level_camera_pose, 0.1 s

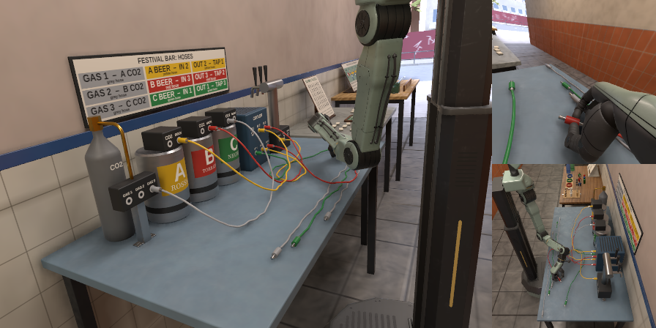R 402 501 1536, 2 90 44, 100 -2 -1, 1, tips 22 42 128, 25 69 130, 8 54 76, -13 51 68. Base. Camera 1309, -3 31 95, 100 9 0
R600625634502590544600498499001t500500500i500500500m500500500r500500500 B500500500

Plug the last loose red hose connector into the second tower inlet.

R600618637496590544600500510000t502515492i502485492m500501499r500501499
